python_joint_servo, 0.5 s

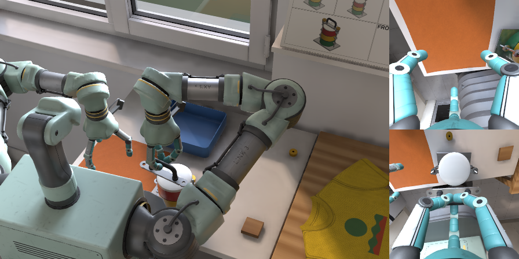R joints 109 28 -80 131 -101 113 23, 312 -86 234, -1 0 -100, -70 -71 1, 6, tips 0 -9 145, 6 2 144, -16 9 147. L joints 94 35 -87 127 -121 112 -19, 381 122 130, 0 0 -100, 27 -96 0, 112, tips 0 64 147, 56 -32 147, -55 -32 147. Torso joints 267. Base. Camera -485 -473 1205, 67 25 -70, 31 -95 -4
right.servo_j([1.909, 0.487, -1.405, 2.287, -1.766, 1.966, 0.401])
right.gripper.move(0.006)
right.move_thumb(0.000, -0.009, 0.145)
right.move_index(0.006, 0.002, 0.144)
right.move_middle(-0.016, 0.009, 0.147)
left.servo_j([1.641, 0.608, -1.525, 2.209, -2.115, 1.958, -0.331])
left.gripper.move(0.112)
left.move_thumb(0.000, 0.064, 0.147)
left.move_index(0.056, -0.032, 0.147)
left.move_middle(-0.055, -0.032, 0.147)
torso.move(0.267)
base.move(0.000, 0.000, 0.000)

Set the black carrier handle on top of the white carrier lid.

right.servo_j([1.877, 0.532, -1.491, 2.187, -1.829, 1.956, 0.294])
right.gripper.move(0.000)
right.move_thumb(0.000, -0.001, 0.141)
right.move_index(-0.004, 0.000, 0.139)
right.move_middle(-0.002, -0.001, 0.139)
left.servo_j([1.641, 0.608, -1.525, 2.210, -2.115, 1.958, -0.330])
left.move_middle(-0.056, -0.032, 0.147)
